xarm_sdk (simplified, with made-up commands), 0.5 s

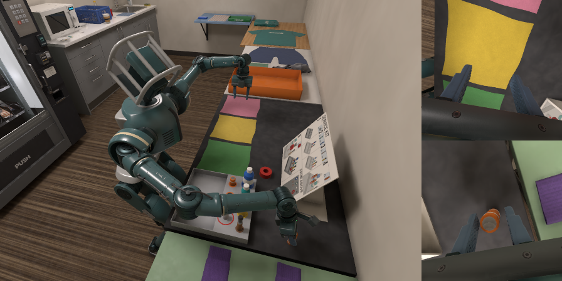R 685 -287 54, 35 -3 -94, -12 -99 -2, 41. L 378 421 209, 0 -1 -100, 100 1 0, 60. Base. Camera 505 -765 863, -20 74 -64, 97 24 -2
right.set_servo_cartesian([684.8, -286.9, 54.3, -179.0, -20.3, -7.0])
right.set_gripper_position(314)
left.set_servo_cartesian([377.6, 420.5, 209.3, -179.8, 0.5, 90.7])
left.set_gripper_position(465)
base.move(0.0, 0.0, 0.0)

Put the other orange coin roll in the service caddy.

right.set_servo_cartesian([684.7, -286.8, 54.5, -179.0, -20.3, -7.1])
right.set_gripper_position(267)
left.set_servo_cartesian([377.5, 420.7, 209.1, -179.8, 0.5, 90.7])
